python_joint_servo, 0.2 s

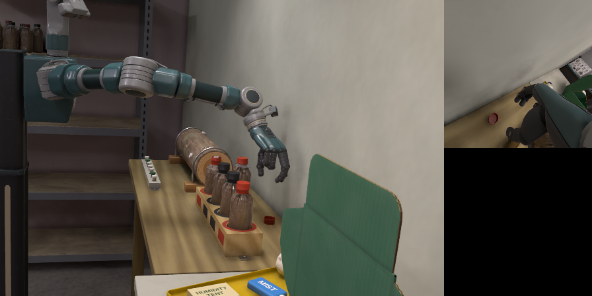R joints 104 48 -120 53 -106 65 -108, 678 -503 146, -2 0 -100, 50 -86 -1, 53, tips 15 13 124, 24 80 125, 7 80 125, -10 40 66, -22 39 60. Torso joints 734. Base. Camera 201 -1799 489, 24 95 -20, 97 -23 7
arm.servo_j([1.808, 0.834, -2.101, 0.932, -1.846, 1.141, -1.887])
arm.gripper.move(0.053)
arm.move_thumb(0.015, 0.013, 0.124)
arm.move_index(0.024, 0.080, 0.125)
arm.move_middle(0.007, 0.080, 0.125)
arm.move_ring(-0.010, 0.040, 0.066)
arm.move_little(-0.022, 0.039, 0.060)
torso.move(0.734)
base.move(0.000, 0.000, 0.000)

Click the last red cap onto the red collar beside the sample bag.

arm.servo_j([1.717, 0.828, -2.096, 0.905, -1.859, 1.026, -1.898])
arm.move_thumb(0.015, 0.012, 0.124)
arm.move_little(-0.021, 0.039, 0.060)
